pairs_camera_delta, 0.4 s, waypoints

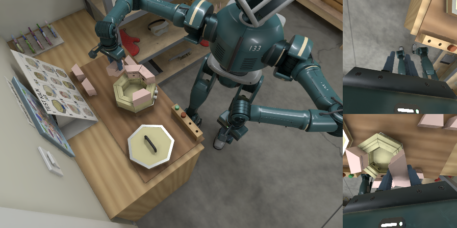R -256 -227 1049, -1 46 89, -82 -51 26, 39. L 231 87 949, -2 46 89, -64 -69 34, 27. Base. Camera 1872, 2 -46 -89

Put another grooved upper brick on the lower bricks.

R: position x=+1 y=+2 z=+4 rotation rx=-0.1 ry=-0.1 rz=+0.0 grip=-10 | L: position x=+0 y=+0 z=+0 | base forward=+0 left=+0 turn_left=+0.0
